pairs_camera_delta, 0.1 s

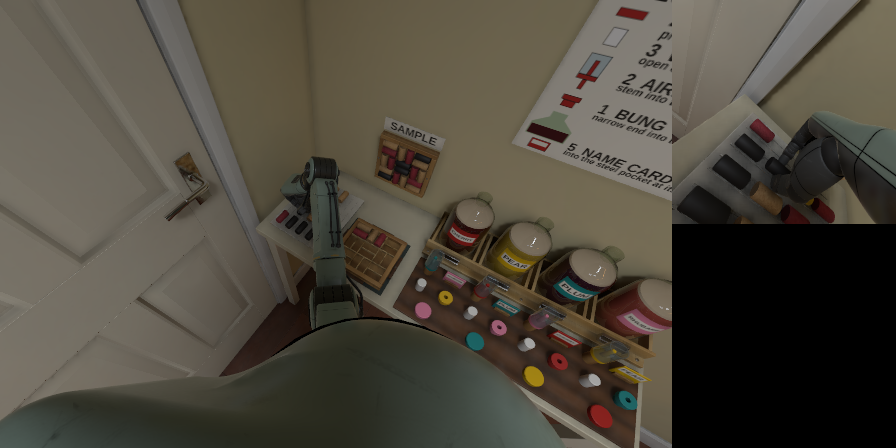R -113 -57 977, 16 49 86, -83 -41 39, 7, tips 20 37 149, 21 73 150, 8 53 86, -13 48 76. Base. Head 21 55. Camera 802, 0 -57 -82

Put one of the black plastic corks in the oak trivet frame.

position x=+8 y=-7 z=-17 rotation rx=+0.5 ry=+1.4 rz=+2.1 grip=-7 thumb thumb_x=+1 thumb_y=+7 thumb_z=-1 index index_x=+1 index_y=-4 index_z=+0 middle middle_x=+0 middle_y=+0 middle_z=-4 ring ring_x=+0 ring_y=+0 ring_z=-2 | base forward=+0 left=+0 turn_left=+0.0
